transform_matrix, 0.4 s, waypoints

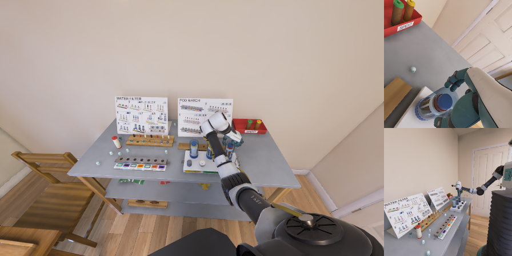R 469 -449 151, 0 0 -100, -36 -93 0, 60, tips 15 9 125, 24 84 125, 6 84 125, -10 40 66, -21 39 60. Base. Head -22 40. Camera 71 -37 723, 71 -29 -64, -38 -93 0
matrix: 0.934 -0.357 0.000 0.469 -0.357 -0.934 0.004 -0.449 -0.002 -0.003 -1.000 0.151; gripper: 0.060; thumb: 0.015 0.009 0.125; index: 0.024 0.084 0.125; middle: 0.006 0.084 0.125; ring: -0.010 0.040 0.066; little: -0.021 0.039 0.060
base: 0.000 0.000 0.000
head: -0.386 0.698

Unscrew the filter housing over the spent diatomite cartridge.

matrix: 0.937 -0.350 -0.003 0.470 -0.350 -0.937 0.005 -0.448 -0.004 -0.004 -1.000 0.151; gripper: 0.051; thumb: 0.015 0.013 0.125; index: 0.024 0.079 0.125; middle: 0.006 0.079 0.125; ring: -0.010 0.040 0.065
head: -0.387 0.698
